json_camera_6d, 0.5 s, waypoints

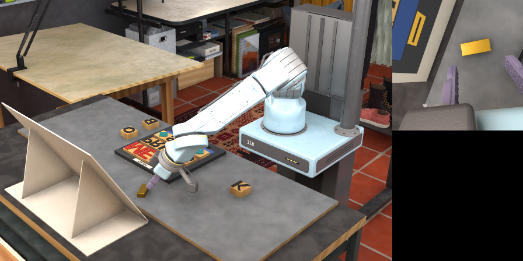R -122 145 1458, -55 67 49, 22 -45 87, 62. Base. Camera 855, -1 -89 -45
{"arm": {"position": [-0.122, 0.145, 1.458], "rotation": [-0.802, -0.590, -0.097, 0.224, -0.446, 0.867], "gripper": 0.062}, "base": [0.000, 0.000, 0.000]}

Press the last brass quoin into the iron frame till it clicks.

{"arm": {"position": [-0.128, 0.154, 1.467], "rotation": [-0.801, -0.590, -0.099, 0.222, -0.446, 0.867], "gripper": 0.062}, "base": [0.000, 0.000, 0.000]}
